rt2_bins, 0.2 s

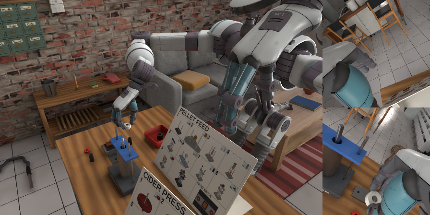R 706 -108 181, 1 0 -100, 100 5 1, 26, tips 21 32 153, 34 78 155, 9 78 155. L 679 523 576, 0 0 -100, -98 -19 0, 119, tips 21 14 152, 30 -130 154, 6 -130 154. Base. Camera 989 773 793, -40 -76 -51, -87 48 -3

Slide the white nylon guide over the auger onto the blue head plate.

0 133 158 151 128 128 128 231 128 128 128 128 128 128 128 128 128 128 128 128 128 128 128 0 128 128 128 128 128 128 128 128 128 128 128 128
